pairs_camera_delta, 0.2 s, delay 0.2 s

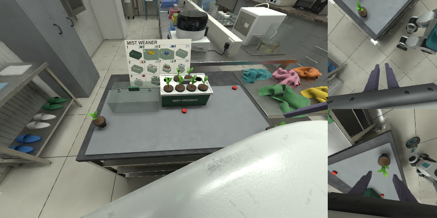R 522 55 452, -44 36 82, -45 70 -55, 72. L -425 142 192, 0 62 78, 83 45 -35, 20. Base. Head -23 52. Camera 529, 0 -62 -78

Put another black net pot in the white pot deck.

R: position x=-1 y=+38 z=+47 grip=-3 | L: position x=+0 y=+0 z=+0 | base forward=+0 left=+0 turn_left=+0.0 | head pan=+0.1 tilt=+0.0
